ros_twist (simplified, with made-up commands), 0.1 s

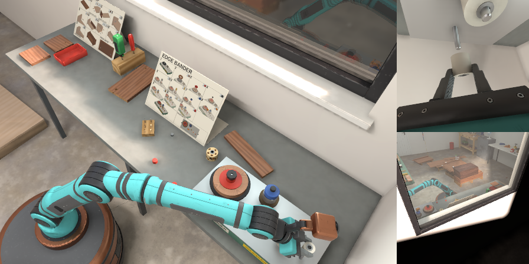R 482 -1020 165, 38 -68 -63, 87 49 -1, 37. Base. Camera -23 -933 1175, 51 38 -77, 62 -79 2

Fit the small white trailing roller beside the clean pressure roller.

twist: {linear: {x: 0.000, y: 0.000, z: -0.021}, angular: {x: 0.00, y: 0.00, z: 0.00}}
gripper: {position: 0.000}
cmd_vel: {linear: {x: 0.000, y: 0.000}, angular: {z: 0.00}}
